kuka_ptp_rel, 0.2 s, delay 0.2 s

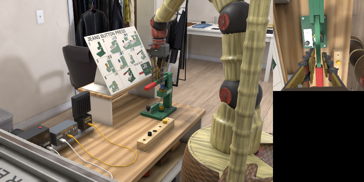R joints 33 13 22 94 0 51 57, 507 -306 211, 0 0 -100, -100 -1 0, 19. Torso joints 256. Base. Camera -166 879 668, 52 -77 -36, -83 -56 0

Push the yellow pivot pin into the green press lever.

PTP_REL {A1 0.02, A2 -0.34, A3 -0.29, A4 -0.04, A5 0.00, A6 0.66, A7 -0.02}
GRIP(25.6)
